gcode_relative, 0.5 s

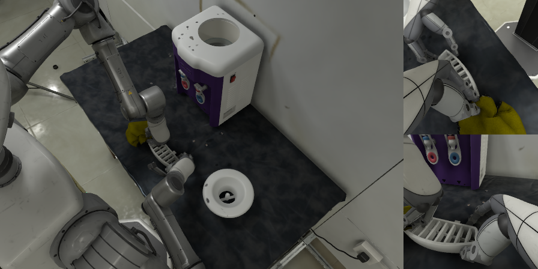R 441 -25 30, 11 56 -82, 98 -19 0, 39, tips 14 22 134, 24 77 136, 7 78 135, -12 71 131. L 450 108 53, -1 51 -86, 17 85 51, 1, tips 16 -36 136, 25 -51 134, 7 -54 137, -11 -51 131. Base. Camera 100 -424 1088, 41 32 -85, 64 -77 1

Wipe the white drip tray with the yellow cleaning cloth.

T1 G91 G1 X0.0 Y0.0 Z0.0 A0.0 B0.0 C0.0 S23.7
T2 G91 G1 X12.8 Y-4.6 Z-1.5 A0.0 B0.0 C0.0 S0.0
T2 M100 (thumb) 2.0 -16.1 -11.1
T2 M100 (index) -3.1 9.0 -5.6
T2 M100 (middle) -0.7 5.6 -4.1
